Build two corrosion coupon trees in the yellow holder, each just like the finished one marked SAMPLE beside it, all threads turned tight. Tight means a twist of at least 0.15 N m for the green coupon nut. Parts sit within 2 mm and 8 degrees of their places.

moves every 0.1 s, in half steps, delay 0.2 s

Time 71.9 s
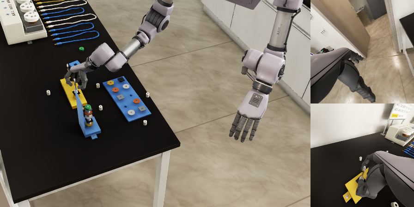C545 R423796577482590460415507553015t515526608i523567610m505544574r489540565l473538559e512744640 L586742478500600500554500584096t515512623i526395624m505394625r484394622l460398603e627743555

R535462515502498499500t500495501i501505500
R570490529t500492502i501508500
R587514535500496500500t500493501
R586524536t500496500
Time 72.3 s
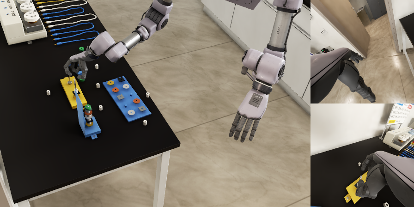C545 R428784579483590460415507552020t515523609i523571610m505544574r489540566l473538559e517745646 L586742478500600500554500584096t515512623i526395624m505394625r484394622l460398603e627743555

R583526536500496500500t500499499
R585530534500496500500
R585534534500496500500
R582536534500496500500
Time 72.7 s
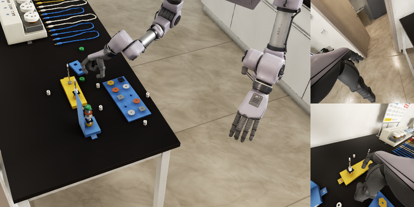C545 R447789587483590460414507550027t515517609i524576610m505544574r489540566l473538559e534747656 L586742478500600500554500584096t515512623i526395624m505394625r484394622l460398603e627743555

R579538534499496498500
R579542534499496498500
R575546532500496500500
R570552529
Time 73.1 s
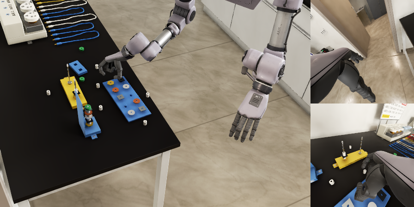C545 R465797595485590459412507548027t515518609i524576610m505544574r489540566l473538559e551745664 L586742478500600500554500584096t515512623i526395624m505394625r484394622l460398603e627743555

R550550521500498500500
R531546513
R512534506499498498500
R504522502
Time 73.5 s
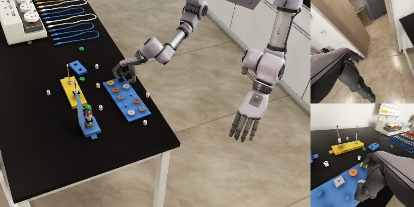C545 R478808600485590459411506546027t515518609i524576610m505544574r489540566l473538559e560742667 L587742478500600500554500584096t515512623i526395624m505394625r484394622l460398603e627743555

R498510501
hold
hold
hold
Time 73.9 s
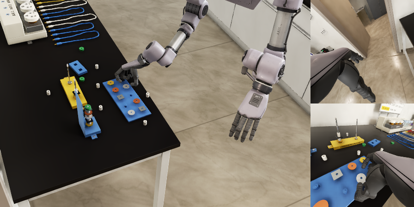C545 R479812600486590459411507545027t515518609i524576610m505544574r489540566l473538559e560742667 L586742478500600500554500584096t515512623i526395624m505394625r484394622l460398603e627743555

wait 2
R500510500
R500520500t500504500i500498500
R499522498t500507500i499495500
R500518500i499491500
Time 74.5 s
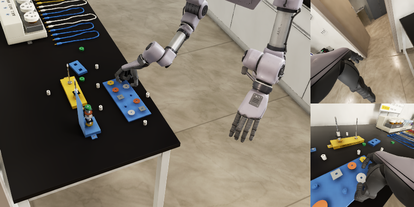C545 R479814600486590459411507545026t515518609i523575610m505544574r489540566l473538559e559742666 L586742478500600500554500584096t515512623i526395624m505394625r484394622l460398603e627743555

R500510500i500495500
Ri499495500
Ri500497500
Rt500501500
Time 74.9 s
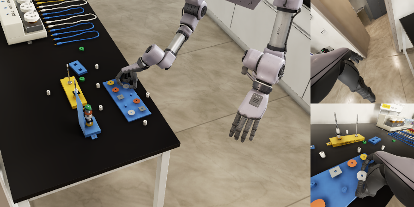C545 R479817600486590459411507545016t516525609i523567610m505544574r489540566l473538559e558743666 L586742478500600500554500584096t515512623i526395624m505394625r484394622l460398603e627743555

Rt500502500
Rt500500499i500498499
Rt500500499i500497499m500500498r500500498l500500498
Rt500502499i500496499m500500497r500500497
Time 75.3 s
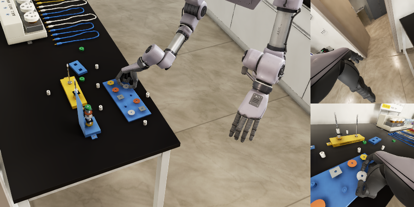C545 R479817600486590459411507545015t516525609i523566610m505544574r489540566l473538559e558743666 L586742478500600500554500584096t515512623i526395624m505394625r484394622l460398603e627743555

R500498500m500500497l500500497
R502488499m500500497r500500497
R497474497m500500497r500501498l500501498
R480452491
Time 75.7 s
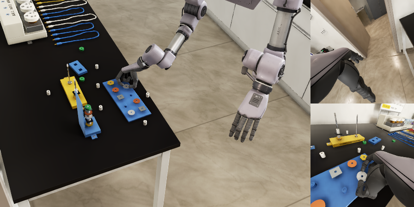C545 R479815600486590459411507545014t515525608i522565610m505544571r489540562l473538556e559743666 L586742478500600500554500584096t515512623i526395624m505394625r484394622l460398603e627743555

R455436482
R435434473
R426442470
R424450466
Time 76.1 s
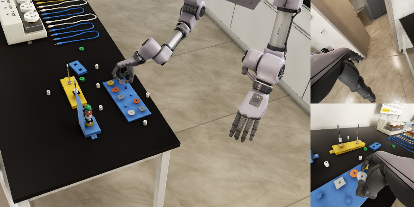C545 R471803597486590459411507545014t515525609i522565610m505544568r488541561l473539555e553744665 L586742478500600500554500584096t515512623i526395624m505394625r484394622l460398603e627743555

R418452466
R418456466
R418460466
R418462466
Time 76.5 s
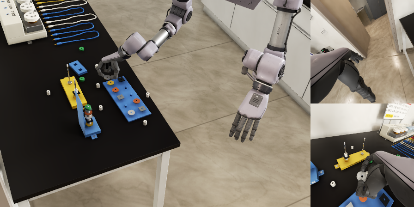C545 R453793589486590459411507545014t515525609i522565610m505544568r488541561l473539555e537747660 L586742478500600500554500584096t515512623i526395624m505394625r484394622l460398603e627743555

R415464466
R413466465
R415470466
R430484471
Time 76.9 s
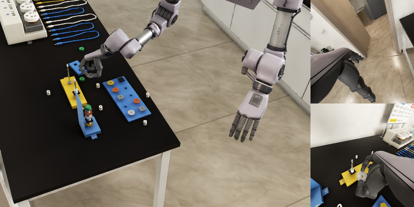C545 R435785582487590459411508545014t515525609i522565610m505544568r488541561l473539555e519746651 L586742478500600500554500584096t515512623i526395624m505394625r484394622l460398603e627743555

R450496479
R477508490
R495514497
R500512500
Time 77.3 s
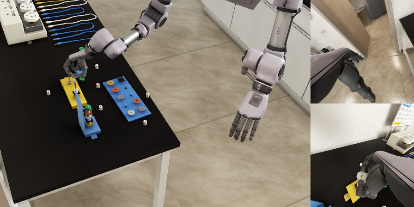C545 R423784577487590459411507545014t515525609i522565610m505544568r488541561l473539555e510743644 L586742478500600500554500584096t515512623i526395624m505394625r484394622l460398603e627743555

R500504500
hold
hold
R500502500
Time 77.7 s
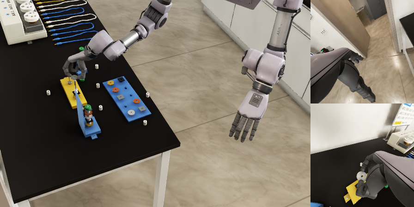C545 R423785577486590459411507545014t515525609i522565610m505544568r488541561l473539555e510744644 L586742478500600500554500584096t515512623i526395624m505394625r484394622l460398603e627743555

R499504498
R499506498
R500508500
R500510500
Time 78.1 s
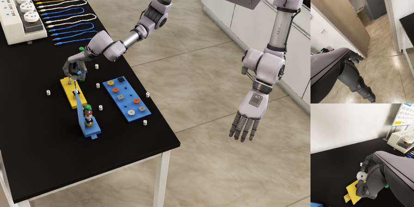C545 R423786577486590459411507545014t515525609i522565610m505544568r488541561l473539555e510744644 L586742478500600500554500584096t515512623i526395624m505394625r484394622l460398603e627743555

R500512500
R500518500
R500526500
R500544500
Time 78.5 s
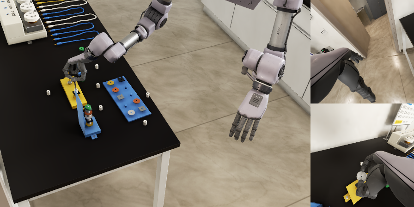C545 R423789577486590459411507545014t515525609i522565610m505544568r488541561l473539555e511744643 L586742478500600500554500584096t515512623i526395624m505394625r484394622l460398603e627743555

R500556500
R501550502
R501534502t500501500i500498499
R498520501i500499500
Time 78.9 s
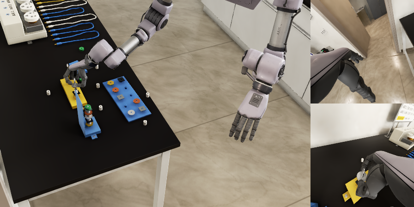C545 R423799577486590459411507545014t515525609i522565610m505544568r488541561l473539555e512744641 L586742478500600500554500584096t515512623i526395624m505394625r484394622l460398603e627743555

R500512500t500499500i500501500
hold
Rt500498500i500502500
Rt500496500i500505500m500500502r500499502l500499502
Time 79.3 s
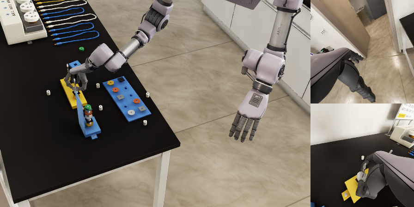C545 R423802577486590459411507545015t515524609i523565610m505544568r488541561l473539555e512744640 L586742478500600500554500584096t515512623i526395624m505394625r484394622l460398603e627743555

Rt500493501i501508499m500500504r500499503l500499503
Rt500493500i501509500m500500505r500499504l500499503
Rt500497500l500500502
Rm500500502r500500502
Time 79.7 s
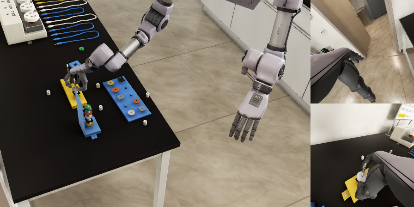C545 R423802577486590459411507545026t515518609i523573610m505544572r489540564l473538558e512744640 L586742478500600500554500584096t515512623i526395624m505394625r484394622l460398603e627743555

R500496500l500500501
R500476500
R498452501
R498424501
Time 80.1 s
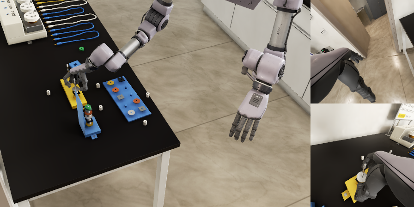C545 R423800577486590459411507545028t515517609i524576610m505543574r489540566l473538559e512744641 L587742478500600500554500584096t515512623i526395624m505394625r484394622l460398603e627743555

R507412499500498500500t500503500i500498500
R543444506502486499500t500506500i499495500
R584482514500472497500i499495500
R608512518500466497500i499495500
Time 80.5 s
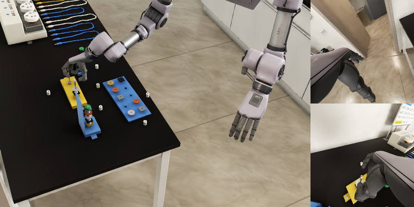C545 R426785577488590459409507542024t515520609i523574610m505544574r489540566l473538559e512744647 L586742478500600500554500584096t515512623i526395624m505394625r484394622l460398603e627743555

R606520517499466498500i499495499
R605524515499466498500t500501500
R606528517499466498500t500502500i500498500
R606530517500466497500t500499499
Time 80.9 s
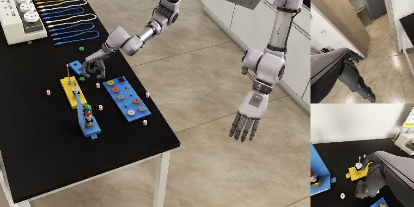C545 R450788581499590457402508518017t515524609i523567609m505544574r489540566l473538559e528746660 L586742478500600500554500584096t515512623i526395624m505394625r484394622l460398603e627743555

R605532518500466497500t501501499i500497499m500500499r500500499l500500499
R603534517499464498500t500500499i500500499m500500501r500500501l500500501
R603536517497464497500i500499500m500500501r500500501l500500501
R602538515499466496500t499501500i500502501m500500501r500500501l500500501
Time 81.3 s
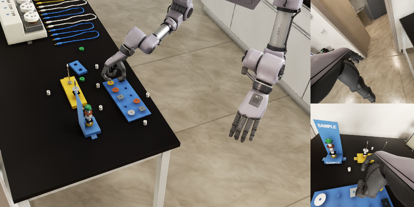C545 R473795585511591459401509493015t516525608i523565609m505544574r489540565l473538559e546744668 L586742478500600500554500584096t515512623i526395624m505394625r484394622l460398603e627743555

R599540515500466497500
R597546514499466498500i500501500
R592552515499468498500
R568552511500474497500
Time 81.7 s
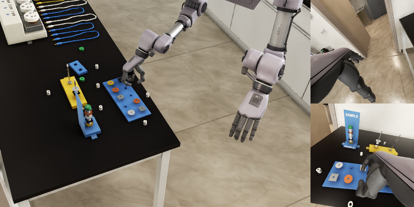C545 R495803588522590463406510467015t515526608i523567610m505543575r489540566l473538560e563740672 L586742478500600500554500584096t515512623i526395624m505394625r484394622l460398603e627743555

R542546504500480497500
R517534502500488500500
R504522502
R501512502
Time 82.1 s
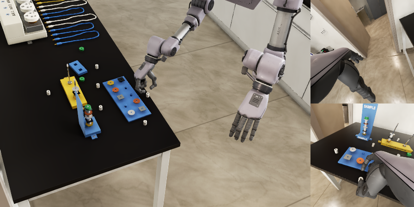C545 R506813590528590467412510454015t515526608i523567609m505543575r489540566l473538560e567738672 L586742478500600500554500584096t515512623i526395624m505394625r484394622l460398603e627743555

hold
hold
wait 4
R500512500
R500524500t501502500i500498500
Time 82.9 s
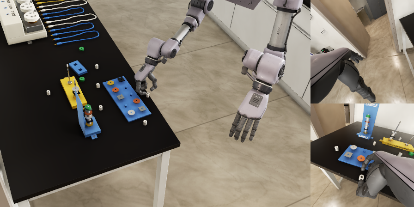C545 R506815590528590467412511453015t515526608i523567609m505543575r489540566l473538560e566738672 L586742478500600500554500584096t515512623i526395624m505394625r484394622l460398603e627743555

R500526500t501505500i500495500
R500522500t500508500i499492500
Rt500509500i500495500
Ri500495500
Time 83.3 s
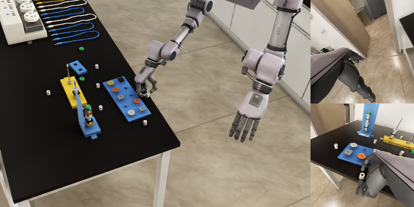C545 R506819590528590467412511453010t516529608i522564610m505543575r489540566l473538560e565739671 L586742478500600500554500584096t515512623i526395624m505394625r484394622l460398603e627743555

R500500500t500496500i500499500r500500499l500500499
Rt501497499i500496498m500500497r500500497l500500498
Rl500500497
Rt501503499i500495498m500500497r500500497
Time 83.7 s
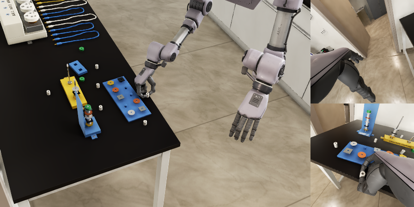C545 R506820590528590467412511453004t515532608i522560610m505543575r489540566l473538559e565739671 L586742478500600500554500584096t515512623i526395624m505394625r484394622l460398603e627743555

Rt500504499m500500497r500500497l500500498
Rm500500497r500500497l500500498
R500498500t500504499i500496499m500500497r500500497l500500498
R500488500m500500497r500500497l500500498
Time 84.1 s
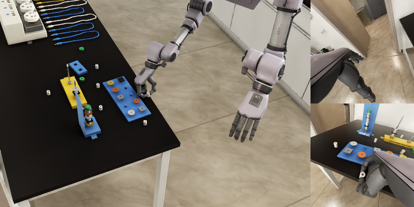C545 R506820590528590467412511453003t515532608i522557609m505544570r489540561l473538556e565739671 L586742478500600500554500584096t515512623i526395624m505394625r484394622l460398603e627743555

R496476498m500500497r500501498l500500498
R473456496t501504499i500496498m500500497r500501498l500501498
R447438492
R423436488
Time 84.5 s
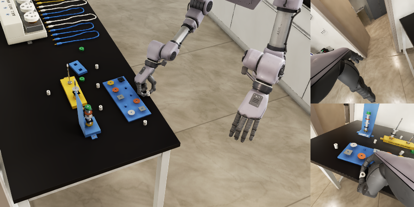C545 R505816590528590467412511454003t515532608i522556609m505544566r488541559l473538554e564739672 L587742478500600500554500584096t515512623i526395624m505394625r484394622l460398603e627743555

R416444486
R412452487m500501499r500501499l500501499
R412458487498500501500
R408460485
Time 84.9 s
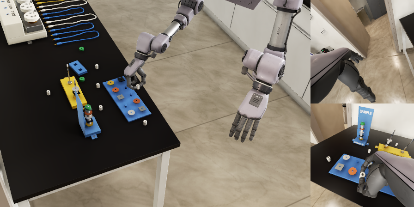C545 R489803587528590467412511453003t515532608i522556609m505544565r488541558l473539553e547741676 L586742478500600500554500584096t515512623i526395624m505394625r484394622l460398603e627743555

R411462485
R409462483
R408464485
R408466485500500503500
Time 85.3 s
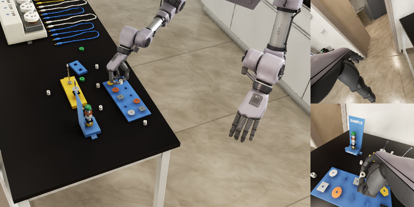C545 R469795584528590467412510453003t515532608i522556609m505545564r488542557l472539552e525741676 L586742478500600500554500584096t515512623i526395624m505394625r484394622l460398603e627743555

R409468486
R406468486
R405470484
R405472484
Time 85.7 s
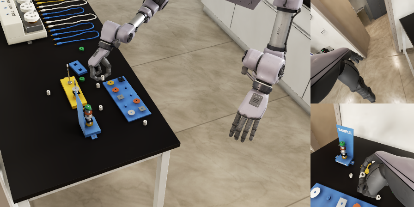C545 R449788581527590466412509453003t515532608i522556609m505545564r488542557l472539552e506736673 L586742478500600500554500584096t515512623i526395624m505394625r484394622l460398603e627743555

R409476486
R422486489
R443496490
R472508494500500503500
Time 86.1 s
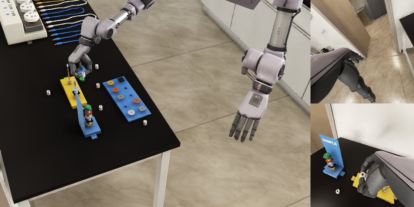C545 R429782578527590466412509453003t515532608i522556609m505545564r488542557l472539552e492732665 L586742478500600500554500584096t515512623i526395624m505394625r484394622l460398603e627743555

R492516499
R501512502
hold
hold
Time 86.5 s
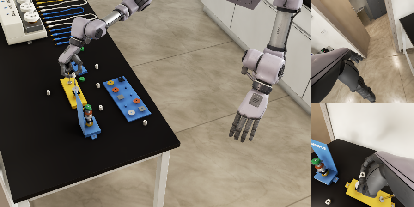C545 R423784577527590466412508453003t515532608i522556609m505545564r488542557l472539552e491732661 L586742478500600500554500584096t515512623i526395624m505394625r484394622l460398603e627743555

R500504500498500501500
R500506500497500503500
R500508500
R500508500
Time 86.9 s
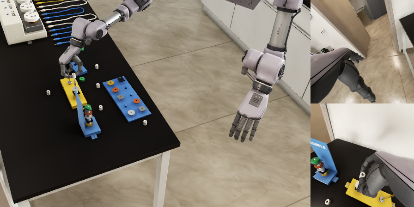C545 R423784577526590466412507453003t515532608i522556609m505545564r488542557l472539552e492732662 L586742478500600500554500584096t515512623i526395624m505394625r484394622l460398603e627743555

R500508500
R502512499
R502518499
R500526500
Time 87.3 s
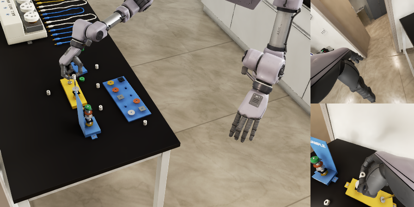C545 R423786577525590465412506453003t515532608i522556609m505545564r488542557l472539552e493733661 L586742478500600500554500584096t515512623i526395624m505394625r484394622l460398603e627743555

R498542501
R500554500
R502546499
R500532500t501503499
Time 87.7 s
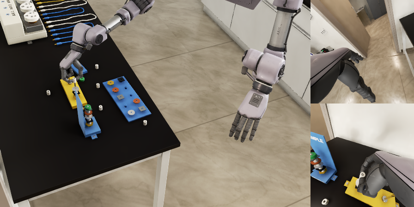C545 R423794577526590465412507453003t515532608i522556609m505545564r488542557l472539552e494735657 L586742478500600500554500584096t515512623i526395624m505394625r484394622l460398603e627743555

R498520501t500501500i500499500
R500510500t500499500i500501500
R500504500
R500502500t500499500i500501500
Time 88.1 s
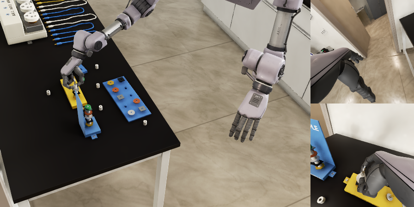C545 R423800577526590465412507453004t515532608i522557610m505545564r488542557l472539552e495736654 L586742478500600500554500584096t515512623i526395624m505394625r484394622l460398603e627743555

Rt500499500i500501500
Rt500496500i500503500
Rt501493501i501508500m500499503r500499503l500499502
Rt501494500i501508500m500499506r500499505l500499504
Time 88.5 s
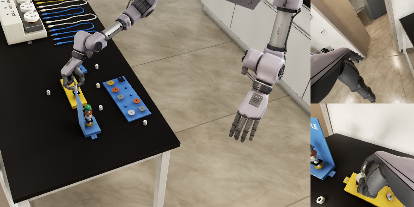C545 R423801577525590465412506453006t515530608i522558610m505545564r488542557l472539552e495736654 L586742478500600500554500584096t515512623i526395624m505394625r484394622l460398603e627743555

Rt500498500m500500506r500498506l500499505
R500496500m500500506r500499505l500499505
R500476500t500501500m500500504r500499504
R500452500m500500503r500500503
